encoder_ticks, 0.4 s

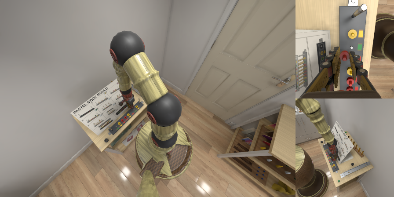R joints 12 12 40 113 -1 16 76, 422 -82 868, -1 0 -100, -100 -6 1, 21. Torso joints 278. Base. Camera 22 140 1754, 33 -38 -86, -75 -67 0
2181,2182,2503,3328,2036,2229,2908,21,278,0,0,2048

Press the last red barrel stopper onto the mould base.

2143,2194,2528,3349,2051,2170,2966,0,280,0,0,2048
